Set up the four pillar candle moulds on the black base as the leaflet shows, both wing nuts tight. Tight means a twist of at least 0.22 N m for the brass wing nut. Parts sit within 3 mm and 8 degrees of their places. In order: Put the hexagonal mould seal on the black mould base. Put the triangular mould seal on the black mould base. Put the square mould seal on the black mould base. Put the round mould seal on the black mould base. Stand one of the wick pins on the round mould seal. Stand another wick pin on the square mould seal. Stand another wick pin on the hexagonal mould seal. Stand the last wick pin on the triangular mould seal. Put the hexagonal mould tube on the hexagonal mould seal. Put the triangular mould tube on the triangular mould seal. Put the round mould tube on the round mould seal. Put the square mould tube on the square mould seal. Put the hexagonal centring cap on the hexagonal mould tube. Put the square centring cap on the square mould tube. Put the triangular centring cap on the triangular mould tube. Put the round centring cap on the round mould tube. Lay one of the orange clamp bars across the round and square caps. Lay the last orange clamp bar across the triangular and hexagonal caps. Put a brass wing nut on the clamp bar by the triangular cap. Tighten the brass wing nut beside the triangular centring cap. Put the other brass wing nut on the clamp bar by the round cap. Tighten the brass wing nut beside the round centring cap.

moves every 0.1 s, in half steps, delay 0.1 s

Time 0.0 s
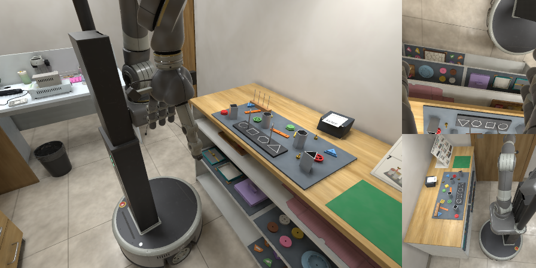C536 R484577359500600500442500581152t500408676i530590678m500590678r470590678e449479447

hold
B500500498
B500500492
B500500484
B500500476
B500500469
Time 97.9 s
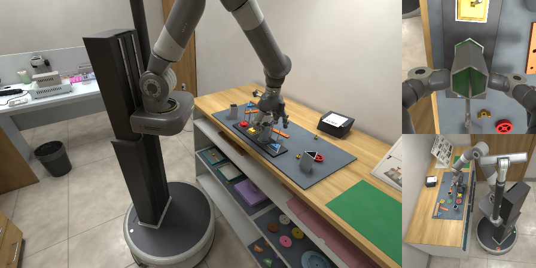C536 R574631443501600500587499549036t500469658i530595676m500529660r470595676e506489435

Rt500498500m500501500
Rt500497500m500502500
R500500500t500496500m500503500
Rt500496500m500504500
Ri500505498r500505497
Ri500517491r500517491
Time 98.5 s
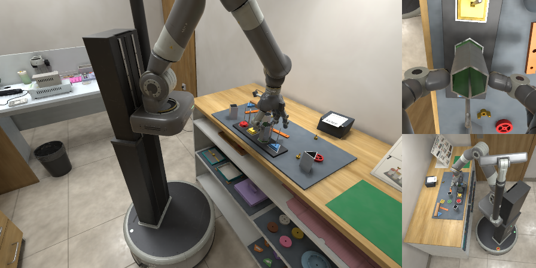C536 R574631443501600500587499549045t500465658i530595676m500533660r470595676e506489435

R500498500i500520489r500520488
R500488500i500519488r500516490
R503474497i500513490r500512491
R510458485i500508493r500509494
R521448468500502500500i500505496r500507495
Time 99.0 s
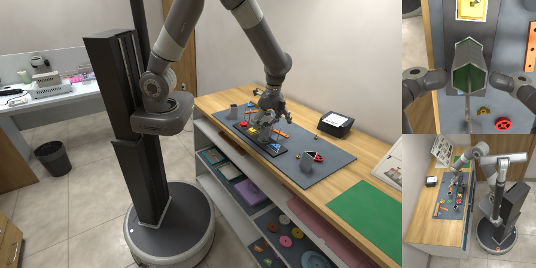C536 R574628443502600500587499549048t500463658i530620661m500535660r470617663e504488435

R538458449502504501500r500504497
R554476427502506501500
R568492411500506500500r500501499
R573498402500506500500e547534453
R574500397500508500500e550540450
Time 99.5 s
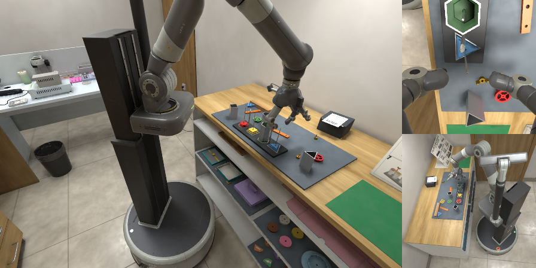C536 R586619427501600501589498546048t500463658i530624657m500535660r470624657e506490429

R574504400498508499500e549544455
R565516414498506499500e546548461
R551526430500504497500
R536528452500504497500
R522526471
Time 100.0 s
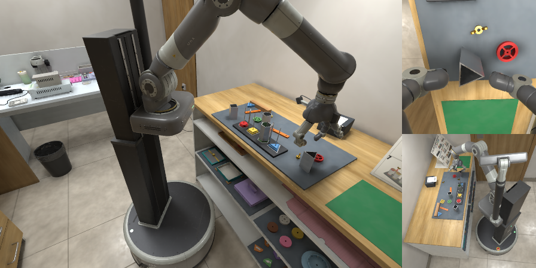C536 R604622402501600501591499540048t500463658i530625657m500535660r470623658e519503417

R510516488
hold
hold
hold
R500512500t500500501
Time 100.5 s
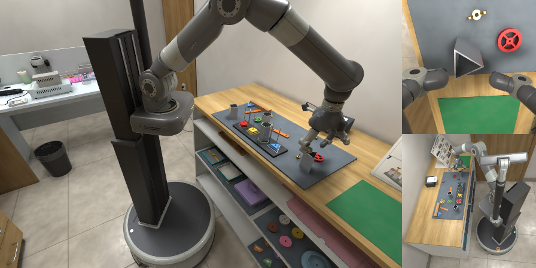C536 R607625398502600501592498540048t500463658i530625657m500535660r470623658e522507414

R500524500t500502500i500499501m500496499r500501499
R499524502i500500499m500498500
R499516502t500502499i500498501m500496499r500501499
R500508500i500501499m500499500r500502498
Ri500500501m500496499r500501499
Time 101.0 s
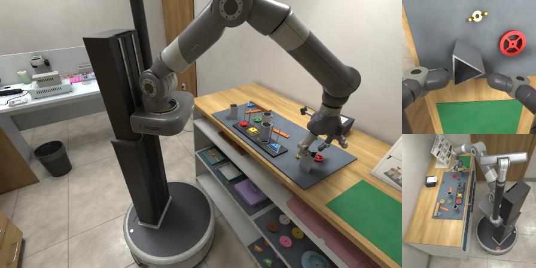C536 R607630398502600501592498540044t500465658i530623658m500532660r470622659e524508414

Ri500501499m500501500r500503497
hold
R499500502t500506500m500496500r500503497
R500504500m500496500
R500506500t500506500m500496500
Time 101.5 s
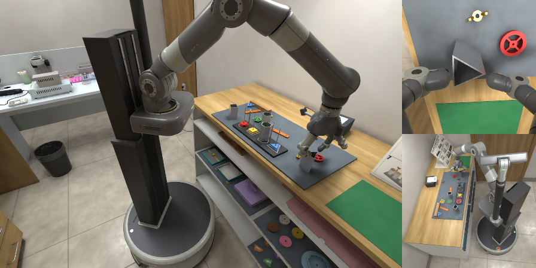C536 R607630398502600501592498540041t500466658i530624657m500531660r470622660e524508414

R500502500t500504500m500496500
Rt500498500m500496501
Rm500496501
Rm500496501
Rt500499500m500496501
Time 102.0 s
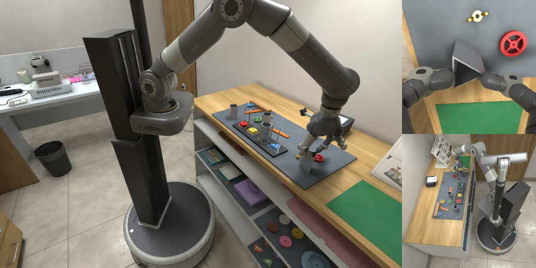C536 R607631398502600501592498540031t500469658i530624657m500524660r470621660e524509414

Rm500495500
Rm500495500
Rm500495500
Rm500496501
R500498500m500496501
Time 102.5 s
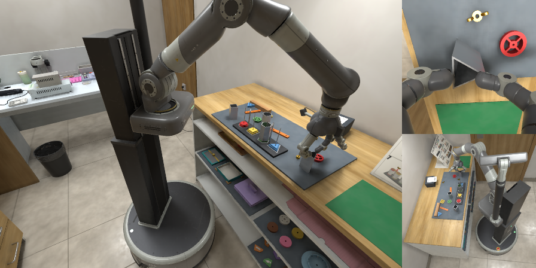C536 R607631398502600501592498540025t500468658i530624657m500517660r470621660e524509414

R500492500m500495501
R499482502m500495500
R496462505m500494500
R490444512t500505499m500498498
R480428527499498502500t500509499i500498502m500495497r500501499
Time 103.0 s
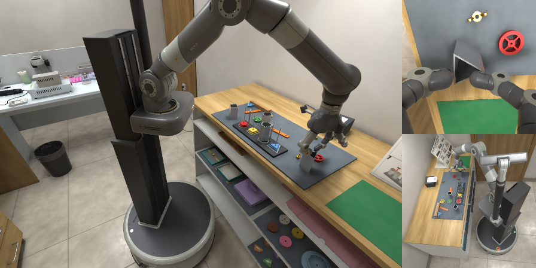C536 R607627399502600501592498540018t500469658i530624657m500510661r470621660e522506415

R469418542499496502500t500509500i500501500m500498500r500504497
R455414559500494500500t500508500i500501500
R445418571502492501500t500506500
R443432577502492501500t500506500
R444448576500494503500t500506500
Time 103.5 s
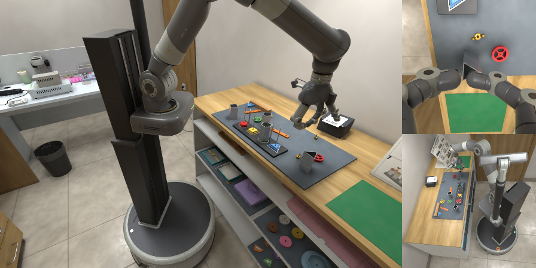C536 R597605412503600500590498544005t500479658i530625657m500507660r470624658e507492424

R450468565500496503500t500506500
R460486553502496501500t500506500
R473500535502496501500t500505500
R485508521t500505500
R494506510t500501499m500498499
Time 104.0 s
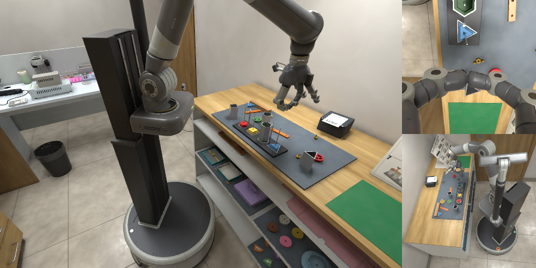C536 R585597428503600500588497548000t500487658i530624657m500507660r470625657e494484432

R499502504t500501498i500498502m500496498r500495504
Rt500501498i500495504r500493506
Ri500495505r500492506
R501500498r500494505
R506502490t500496500i500499500m500504499r500499501
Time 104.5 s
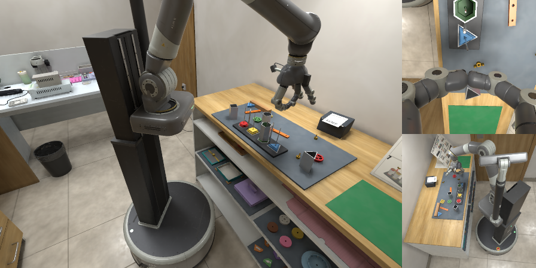C536 R584598429502600501588498548000t500487658i530620661m500507660r470618662e494484432

R517504477500502500500t500486501i500503497m500517501r500505496
R533520457500504500500t500480501m500520500r500508493
R547540438499506502500t500481501i500505496m500521500r500507494
R561566418499508502500i500503497
R567586408500508500500i500505496
